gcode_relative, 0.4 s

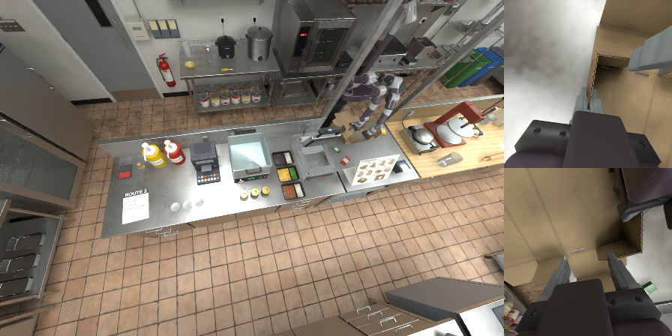R 397 -123 83, 2 0 -100, 100 -4 2, 71. L 488 -53 49, 3 -38 -93, -100 -4 -1, 7. Base. Camera 1306 -1551 1540, -41 14 -90, 21 98 6

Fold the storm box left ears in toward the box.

T1 G91 G1 X-3.1 Y-4.3 Z14.9 A0.1 B0.0 C0.2 S70.6
T2 G91 G1 X0.3 Y0.1 Z-1.2 A0.0 B0.0 C0.0 S0.0
